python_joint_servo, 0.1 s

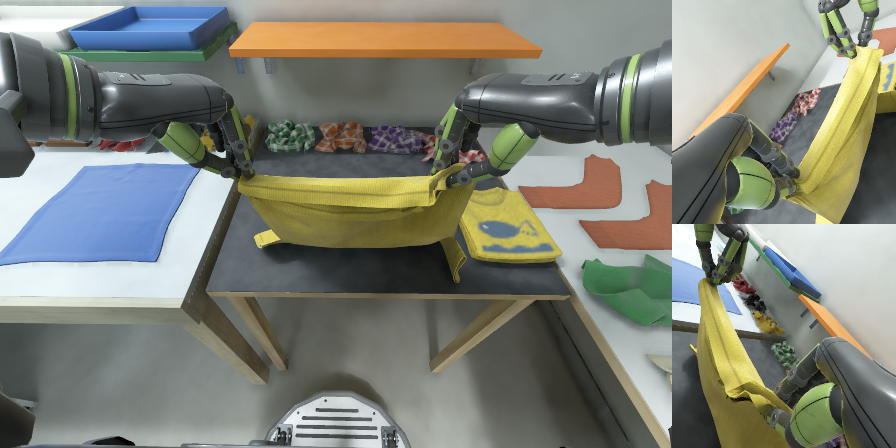R joints 80 56 -32 136 -90 80 -146, 353 -121 284, 25 25 -94, 66 66 35, 2, tips 16 30 123, 21 48 125, 4 47 126, -12 47 122, -28 49 110. L joints 75 50 -25 136 87 -88 35, 353 119 282, 24 -24 -94, -67 66 -34, 0, tips 13 -40 125, 22 -49 125, 2 -49 125, -12 -47 122, -27 -49 109. Torso joints 326. Base. Camera 99 1 471, 66 1 -75, 2 -100 0
right.servo_j([1.392, 0.983, -0.561, 2.374, -1.576, 1.399, -2.542])
right.gripper.move(0.002)
right.move_thumb(0.016, 0.030, 0.123)
right.move_index(0.021, 0.048, 0.125)
right.move_middle(0.004, 0.047, 0.126)
right.move_ring(-0.012, 0.047, 0.122)
right.move_little(-0.028, 0.049, 0.110)
left.servo_j([1.309, 0.878, -0.445, 2.377, 1.522, -1.530, 0.618])
left.gripper.move(0.000)
left.move_thumb(0.013, -0.040, 0.125)
left.move_index(0.022, -0.049, 0.125)
left.move_middle(0.002, -0.049, 0.125)
left.move_ring(-0.012, -0.047, 0.122)
left.move_little(-0.027, -0.049, 0.109)
torso.move(0.326)
base.move(0.000, 0.000, 0.000)

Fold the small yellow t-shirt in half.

right.servo_j([1.461, 0.966, -0.521, 2.334, -1.526, 1.419, -2.538])
right.gripper.move(0.000)
right.move_thumb(0.019, 0.064, 0.108)
right.move_index(0.019, 0.027, 0.114)
right.move_middle(0.005, 0.036, 0.119)
right.move_little(-0.028, 0.050, 0.110)
left.servo_j([1.399, 0.859, -0.419, 2.340, 1.565, -1.554, 0.641])
left.move_thumb(0.020, -0.079, 0.104)
left.move_index(0.019, -0.028, 0.115)
left.move_middle(0.005, -0.039, 0.120)
